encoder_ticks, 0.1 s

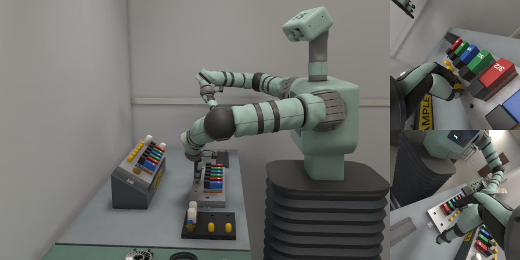R joints 50 86 -38 106 160 -102 -42, 376 -301 218, 0 0 -100, -28 96 0, 80, tips 13 -7 104, 18 86 105, 4 86 105. L joints 84 35 -93 93 110 -36 -17, 428 -44 48, 2 -2 -100, 1 100 -2, 10, tips 13 -28 104, 18 -51 105, 4 -50 105. Torso joints 310. Base. Camera 344 1320 549, 7 -97 -22, -100 -7 0
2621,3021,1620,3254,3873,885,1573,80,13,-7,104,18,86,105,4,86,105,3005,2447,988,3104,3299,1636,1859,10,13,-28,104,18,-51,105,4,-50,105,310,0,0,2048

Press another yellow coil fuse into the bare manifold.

2621,3021,1620,3253,3874,885,1573,80,13,-7,104,18,86,106,4,86,105,3003,2445,988,3101,3299,1636,1857,0,13,-45,98,17,-40,101,4,-43,102,310,0,0,2048
